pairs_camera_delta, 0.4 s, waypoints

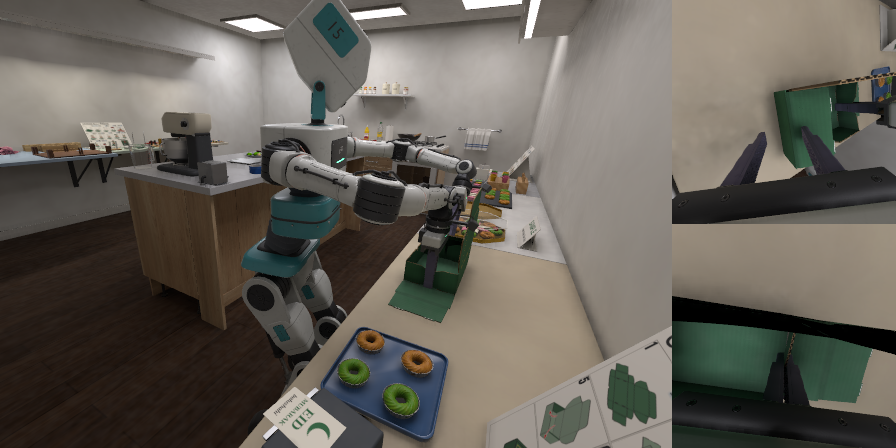R 271 171 888, -4 94 34, -50 28 -82, 3. L 401 44 1080, -30 94 -16, -41 -28 -87, 63. Base. Camera 1290, 4 -94 -34

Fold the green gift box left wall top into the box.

R: position x=-1 y=+6 z=+2 rotation rx=+0.0 ry=+0.1 rz=+0.1 grip=-3 | L: position x=-21 y=+16 z=-31 rotation rx=+1.4 ry=+0.2 rz=-0.5 grip=-13
